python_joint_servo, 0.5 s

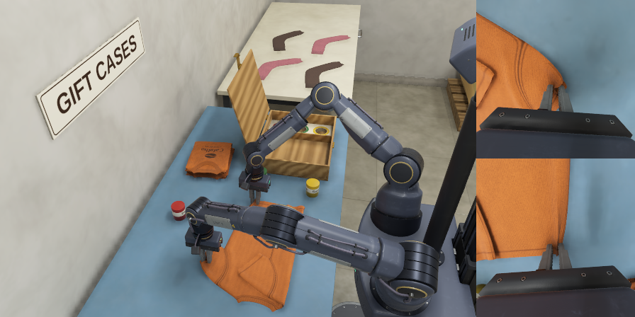R joints 14 55 19 81 -46 54 -58, 553 -212 14, 0 0 -100, 100 -8 0, 11. L joints -4 74 14 46 -36 67 -66, 652 94 14, 1 0 -100, 100 0 1, 11. Torso joints 510. Base. Camera 280 912 1113, 22 -76 -61, -97 -25 -5
right.servo_j([0.245, 0.964, 0.337, 1.417, -0.800, 0.947, -1.010])
right.gripper.move(0.011)
left.servo_j([-0.067, 1.299, 0.239, 0.795, -0.630, 1.177, -1.152])
left.gripper.move(0.011)
torso.move(0.510)
base.move(0.000, 0.000, 0.000)

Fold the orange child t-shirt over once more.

right.servo_j([0.249, 0.958, 0.332, 1.444, -0.806, 0.929, -1.001])
right.gripper.move(0.000)
left.servo_j([-0.061, 1.289, 0.238, 0.829, -0.629, 1.164, -1.143])
left.gripper.move(0.005)
